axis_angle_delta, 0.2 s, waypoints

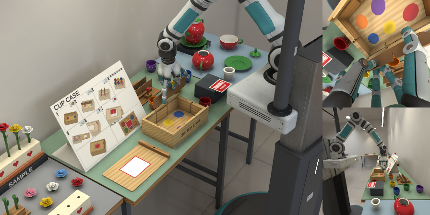R 498 181 143, 2 -14 -99, 99 13 0, 2, tips 0 -6 146, 91 -30 144, 6 8 147, -6 8 147, -91 -30 144. Base. Camera -849 1550 1435, 58 -56 -59, -70 -71 -1

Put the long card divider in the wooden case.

position: -5.4 3.2 -0.5; rotation: 0.14 0.15 -0.98 0.5; gripper: 0.0; thumb: 0.0 0.7 -0.4; index: -0.2 0.1 0.1; middle: -0.6 -0.7 -0.5; ring: 0.6 -0.7 -0.5; little: 0.2 0.1 0.1
base: 0.0 0.0 0.0
